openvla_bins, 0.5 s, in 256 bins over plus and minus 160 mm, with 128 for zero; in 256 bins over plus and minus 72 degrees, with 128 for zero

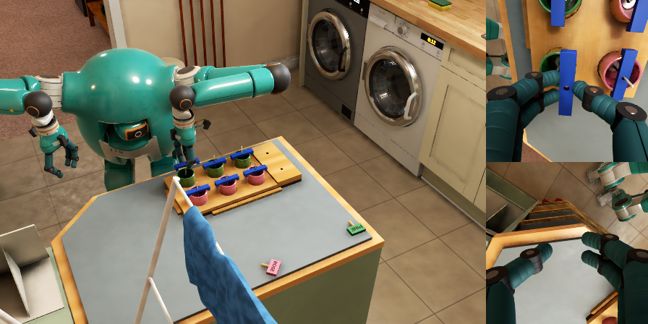R -531 18 1558, 7 74 67, 41 -64 65, 31, tips 0 -25 146, 12 24 147, -12 23 147. L -172 -1 1602, -2 75 66, 45 59 -66, 11, tips 0 14 145, 12 -14 146, -12 -14 146. Base. Camera 1120, -2 -78 -62

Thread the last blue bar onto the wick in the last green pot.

128 128 128 128 128 128 65 128 128 128 128 128 128 128 128 128 121 125 141 127 127 130 0 128 128 128 128 128 128 128 128 128 128 128 128
